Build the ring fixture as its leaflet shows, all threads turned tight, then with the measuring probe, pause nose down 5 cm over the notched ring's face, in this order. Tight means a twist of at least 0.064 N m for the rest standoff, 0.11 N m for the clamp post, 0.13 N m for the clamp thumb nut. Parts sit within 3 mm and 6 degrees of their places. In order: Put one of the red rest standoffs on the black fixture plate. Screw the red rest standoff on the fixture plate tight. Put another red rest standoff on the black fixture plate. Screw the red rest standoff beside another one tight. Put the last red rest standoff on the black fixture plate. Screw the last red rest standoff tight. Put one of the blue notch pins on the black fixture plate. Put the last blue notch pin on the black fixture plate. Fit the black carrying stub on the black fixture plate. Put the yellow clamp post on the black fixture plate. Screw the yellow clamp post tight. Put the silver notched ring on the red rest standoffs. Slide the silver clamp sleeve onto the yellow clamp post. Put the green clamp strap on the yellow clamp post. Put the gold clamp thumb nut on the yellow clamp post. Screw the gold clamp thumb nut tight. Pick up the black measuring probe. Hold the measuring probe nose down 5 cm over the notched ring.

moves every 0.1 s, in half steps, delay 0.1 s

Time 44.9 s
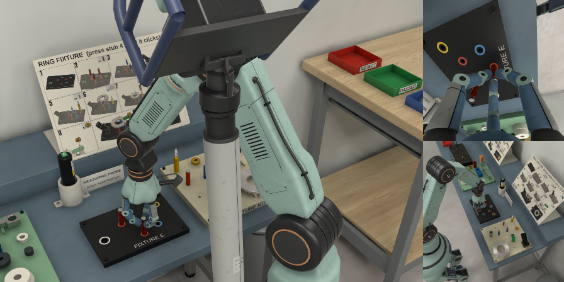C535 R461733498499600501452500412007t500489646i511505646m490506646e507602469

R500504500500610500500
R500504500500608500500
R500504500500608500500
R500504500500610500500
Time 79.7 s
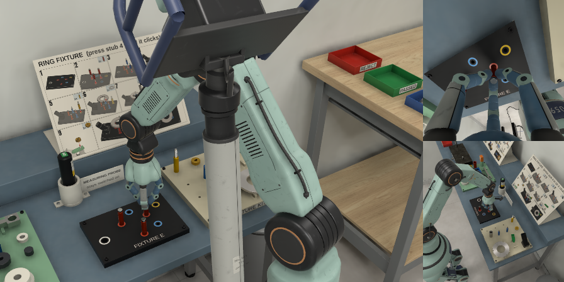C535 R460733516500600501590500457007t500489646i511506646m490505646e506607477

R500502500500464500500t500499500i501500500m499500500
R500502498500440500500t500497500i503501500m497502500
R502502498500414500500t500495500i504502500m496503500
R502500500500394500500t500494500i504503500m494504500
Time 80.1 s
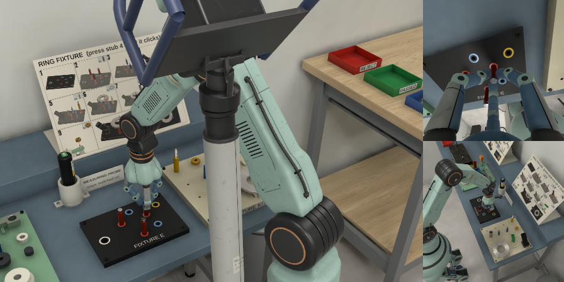C535 R460733516500600501599500489012t500486646i513507646m488506646e506607477

R502498500500386500500m496503500
R500498500500386500500
R500498500500386500500
R502498500500384500500
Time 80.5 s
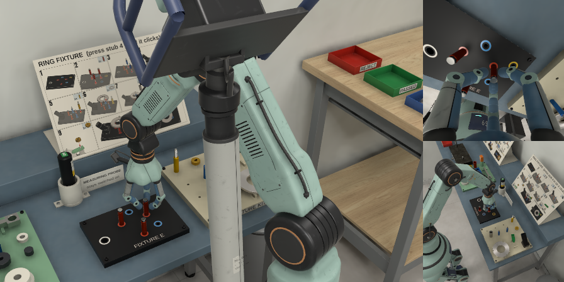C535 R460733516500600500573500568022t500481646i516509646m484510646e506607477

R502498500500386500500
R500500502500386500500
R500500502500384500500
R500500500500384500500
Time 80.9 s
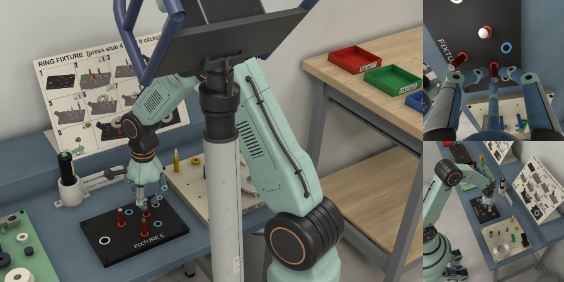C535 R461732516500600500495500600022t500481646i517510646m484510646e506606477

R500500500500384500500
R500500500500386500500
R500500502500386500500
R500500502500386500500
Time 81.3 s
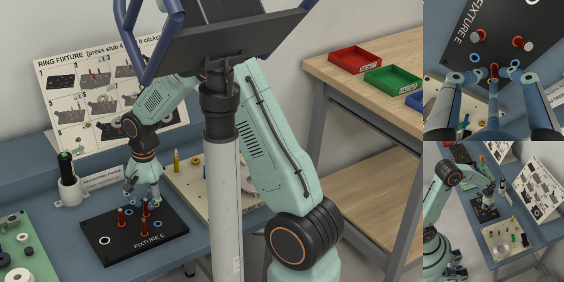C535 R461732516500600500420500560022t500481646i517510646m484510646e506607477

R500500500500386500500
R498500500500386500500
R498500500502384500500
R500500500502386500500
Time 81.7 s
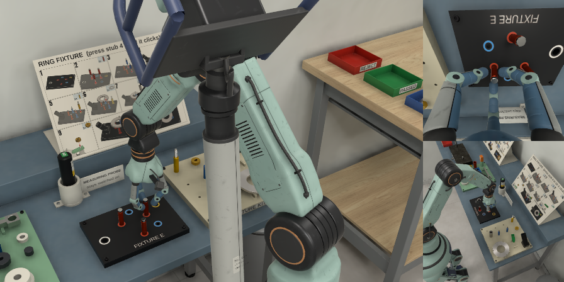C535 R460732516500600499401500488022t500481646i517510646m484510646e506607477

R500500500500386498500
R500500500500390498500
R498500498500406500500
R498500498500428502500
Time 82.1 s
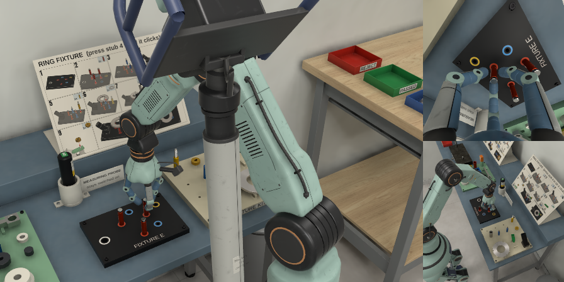C535 R460732516501600500451500413022t500481646i517510646m484510646e506607477

R500500500500462500500
R502500500500488500500
R500500500
hold
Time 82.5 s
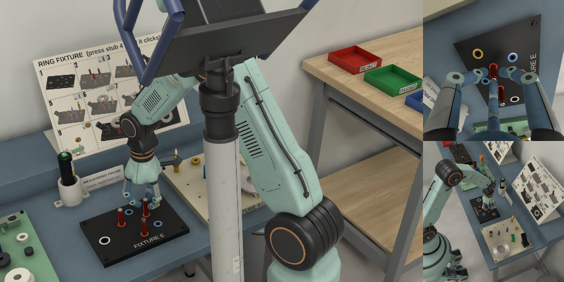C535 R460732516500600500475500403022t500481646i517510646m484510646e506607477

Rt500504500i496498500m503498500
R500500500500504500500
R500500500500508500500i496498500m504498500
R500500500500510500500t500504500i496498500m504498500
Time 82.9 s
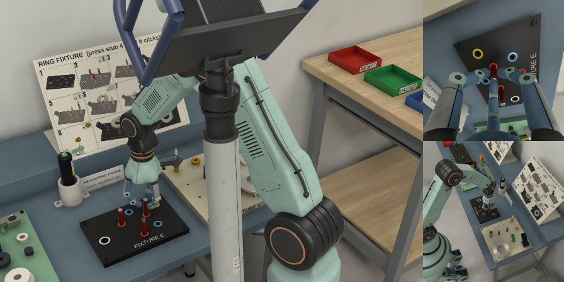C535 R460732516500600500472500404015t500484646i513508646m486508646e506607477

R500500500500512500500i496498500m504498500
R500500500500512500500t500504500i496498500m504498500
R500500500500514500500t500500501i500499500m500499500
R500500500500524500500t500505497i492495495m507495495
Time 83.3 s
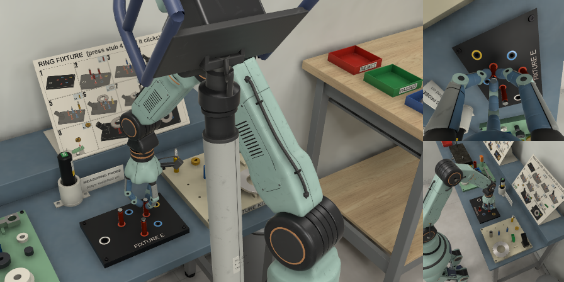C535 R460732516500600500463500407011t500487647i511506647m489507647e506607477

R500500500500538500500t500511494i485491490m515491490
R500500500500562500500t500515491i480489486m520488486
R500500500500582500500i481490487m518489488
R500500500500596500500
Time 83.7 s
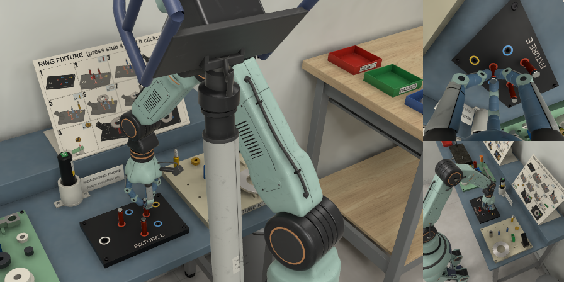C535 R460733516500600500426500432007t500488645i510505646m490507646e506607477

R500498500500604500500t500513493i481491488
R500498500500606500500m517488488
R500498500500606500500
R502498500500608500500
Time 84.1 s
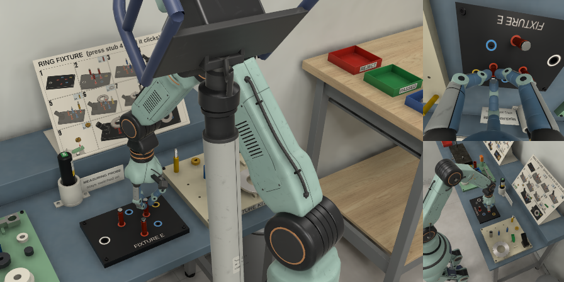C535 R460733516500600500400500505007t500488645i510505646m490506646e506607477

R502500500500608500500
R500498500500606500500
R500498500500606500500
R502500500500608500500
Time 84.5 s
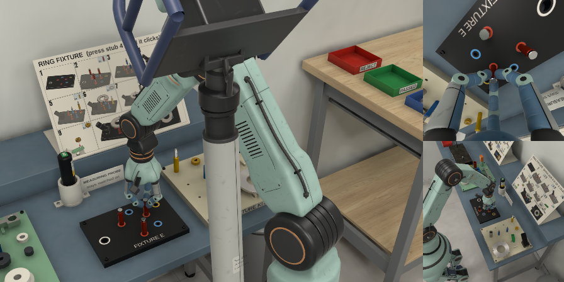C535 R460733516500600501434500576007t500488645i510505646m490506646e506607477

R502498500500606500500
R502498500500604500500
R502500500500606500500
R502498500500608502500
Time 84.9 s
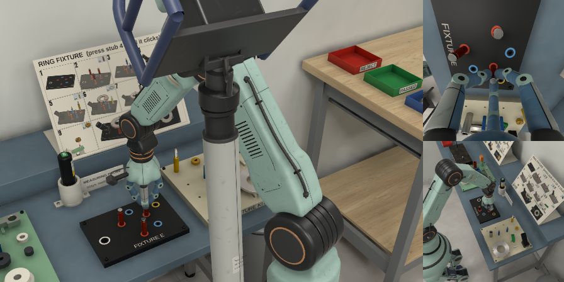C535 R460733516501600500509500600007t500488645i510505646m490506646e506607477

R502498500500608502500
R500500500500606500500
R500498498500606500500i480492488
R500498498500606500500
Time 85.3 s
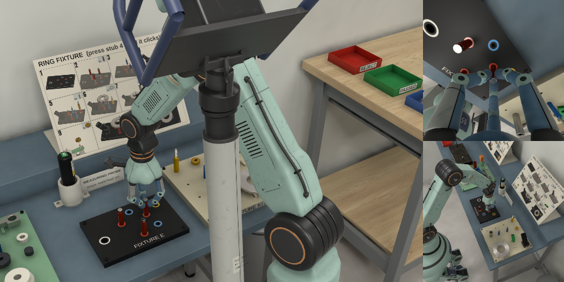C535 R460733516500600500578500562007t500488645i510505646m490506646e506607477

R500500500500606500500
R500498500500606500500
R500498500500606500500
R500500500500588500500
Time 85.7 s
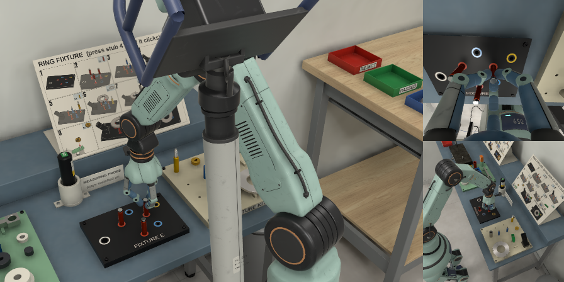C535 R460733516500600500599500487007t500488645i510505646m490506646e506607477

R500498500500570500500
R500498500500540500500
hold
hold
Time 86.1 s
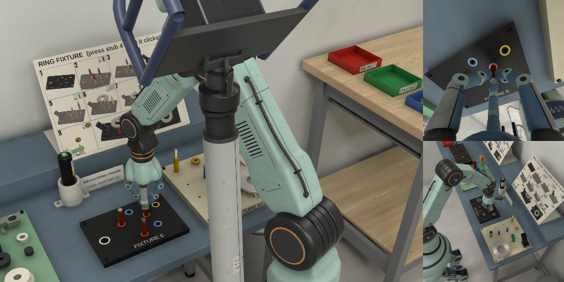C535 R460733516500600500589500455007t500488645i510505646m490506646e506607477

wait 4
Rt500514492i481492488m516488488
hold
hold
R500498500500494500500t500507497i490496495m509493495
R500498500500486500500t500499500i500499500m501500500
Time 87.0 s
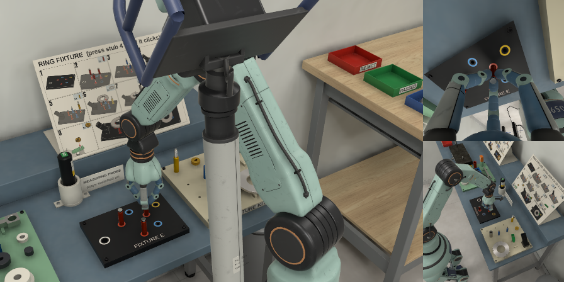C535 R460733516500600500590500456007t500488645i510505646m490506646e506607477

R500498500500466500500t500498500i502501500m498501500
R500498500500442500500t500496500i504502500m497502500
R500498500500414500500
R500500500500396500500
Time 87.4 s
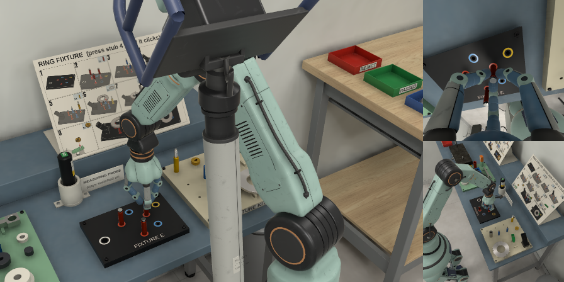C535 R460732516500600500599500489014t500485646i513507646m487507646e506607477

R500500498500388500500t500498500i503502500m498501500
R500500498500384500500m498501500
R500500500500384500500t500498500m498501500
R500502500500386500500t500498501
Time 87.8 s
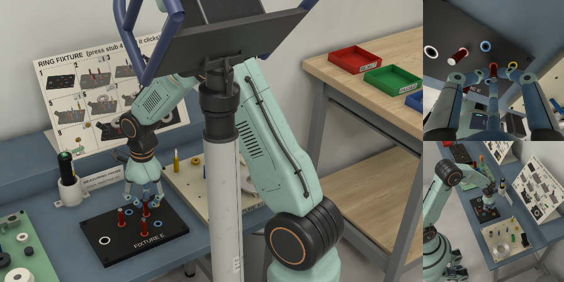C535 R460732516500600500573499568019t500482646i515509646m485509646e506607477

R500500500500388500500
R500500500500384500500m499501500
R500500500500386500500
R500500500500384500500
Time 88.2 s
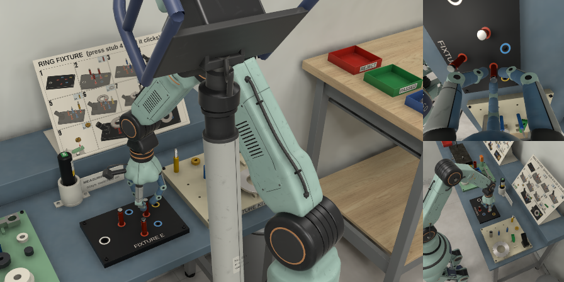C535 R460732516500600501496499600022t500481647i516509646m484509646e506607477

R500500502500386500500
R500500500500386500500
R500500500500384498500
R500500500500384498500
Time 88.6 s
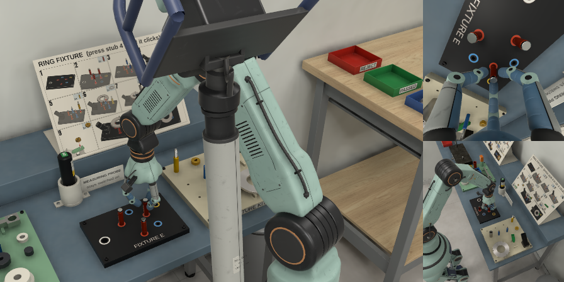C535 R460732516500600500421500561022t500481647i516509646m484510646e506607477

R500500500500386500500
R500500500500386500500
R500500500500386500500
R500500500500386500500
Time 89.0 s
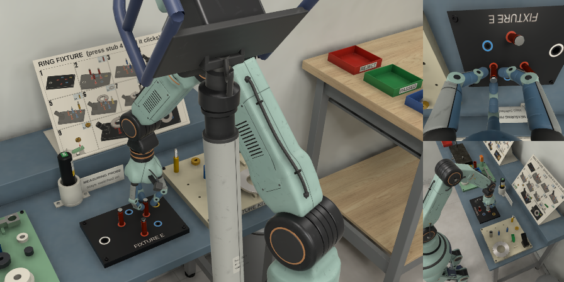C535 R460732516500600500402500479022t500481647i516509646m484510646e506607477

R500500500500386500500
R500500500500390500500
R500500500500406500500
R500500500500428500500
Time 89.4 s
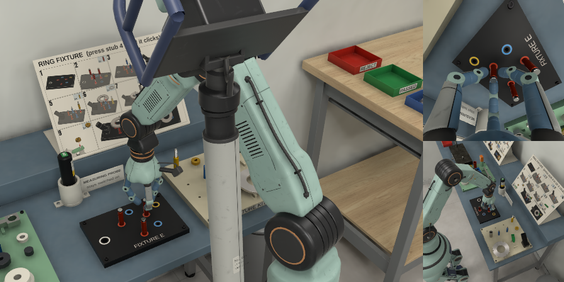C535 R460732516500600500450500413022t500481647i516509646m484510646e506607477

R500500500500462500500
hold
R500500500500498500500
hold
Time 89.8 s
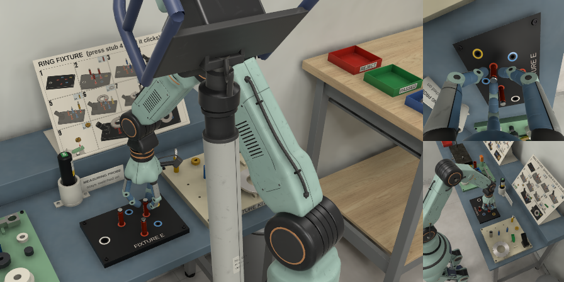C535 R460732516500600500473500404022t500481647i516509646m484510646e506607477

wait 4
R500502500
hold
hold
hold
R500500500500504500500t500505500i497498501m503498501
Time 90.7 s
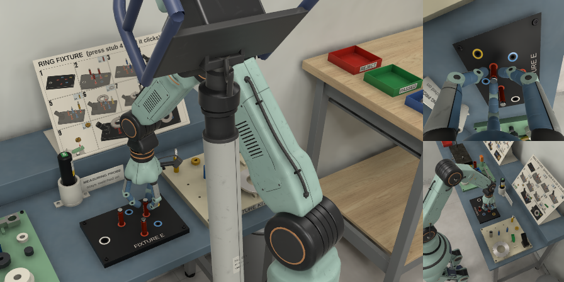C535 R460733516500600500473500404022t500481647i516509646m484510646e506607477

R500500500500510500500
R500500500500510500500t500506500i496498500m504497500
R500500500500510500500t500505500i495497500m505497500
R500500500500512500500t500505500i495497500m505497500
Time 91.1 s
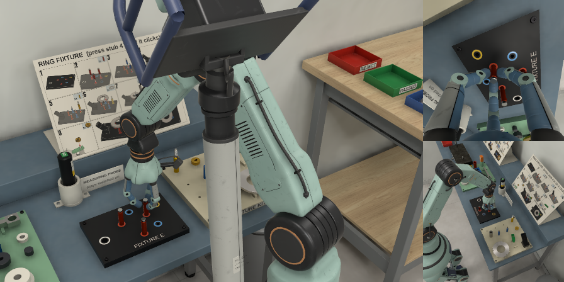C535 R460733516500600500468500405015t500486647i513508647m486508647e506607477

R500500500500514500500t500500499i495497500m505497500
R500500500500524500500t500504498i495497497m505497497
R500500500500538500500t500511495i488493492m512493492
R500500500500560498500t500517491i481490486m519489486
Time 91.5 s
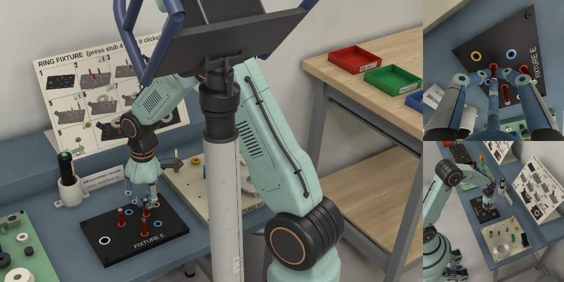C535 R460733516500600500453500412009t500487647i511505647m489506647e506607477

R500500500500582498500t500517491i479489486m520488486
R500500500500596500500
R500498500500602500500
R500498500500606500500m519487486
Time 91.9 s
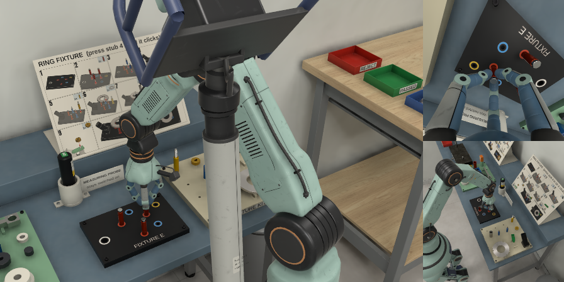C535 R460733516500600500410500457007t500489646i510505647m490507647e506607477

R500498500500608500500
R500498500500606500500
R500498500500606500500
R500498500500606500500
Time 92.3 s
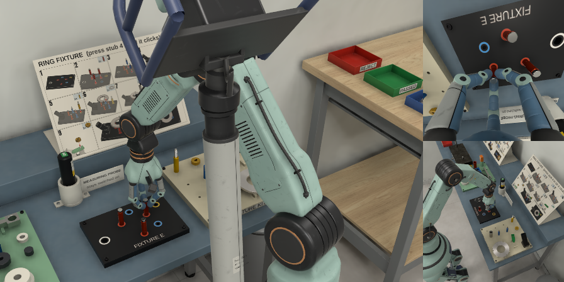C535 R460733516501600500406501535007t500489646i510505647m490506646e506607477

R500498500500606500500
R500498500500606500500
R500498500502606500500
R500498500502606500500
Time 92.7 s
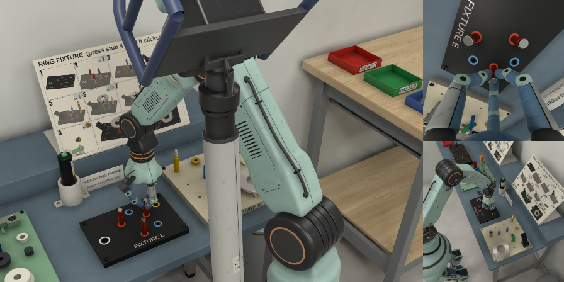C535 R460733516501600500461500592007t500489646i510505647m490506646e506607477

R500498500500606500500i479490486m518487486
R502498500500606500500
R502498500500604500500
R500498500500604500500
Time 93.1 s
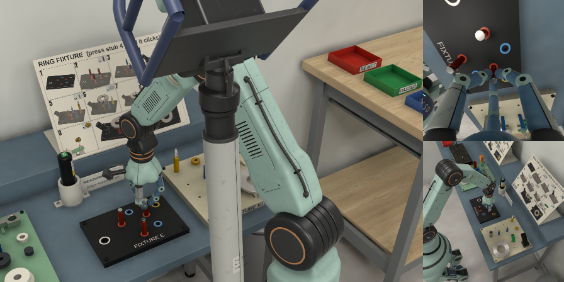C535 R460733516501600500539500592007t500489646i510505647m490506646e506607477

R502498500500606500500
R502498500500608500500
R502498500500606500500
R502498500500606500500
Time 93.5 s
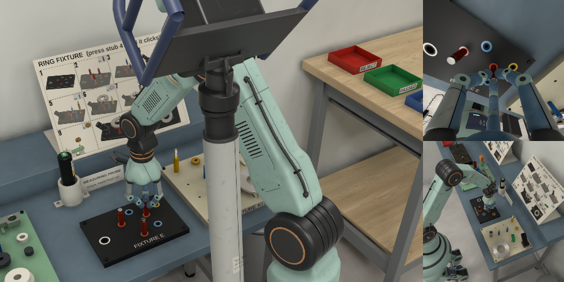C535 R460733516500600500593500535007t500489646i510505646m490506646e506607478

R500498500500602500500
R500498500500588500500
R502498498500568500500
R502498498500540498500
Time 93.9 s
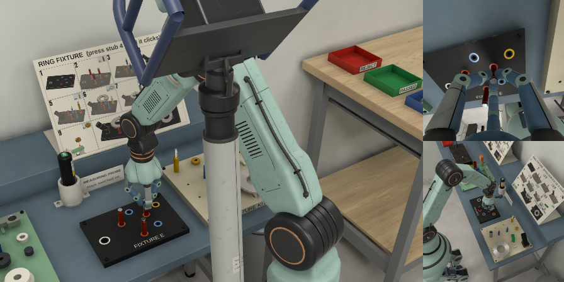C535 R460733516500600500594500466007t500489646i510505646m490506646e506607478

Rm518486487
hold
hold
R500498500500494500500t500508496i489495494m510493494
